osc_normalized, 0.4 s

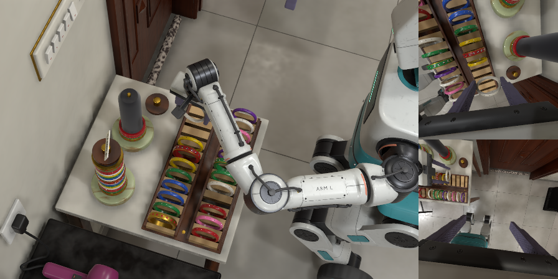R 408 -109 397, 0 0 -100, 0 -100 0, 128. L 565 170 120, 10 -16 -98, 99 -11 12, 70. Base. Camera 337 941 1531, 10 -45 -89, -94 -33 6

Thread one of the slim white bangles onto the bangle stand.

[0.000, 0.000, 0.000, 0.000, 0.000, 0.000, -1.00, 0.186, 0.080, 0.386, 0.556, -0.300, -0.309, 0.05, 0.000, 0.000, 0.000]
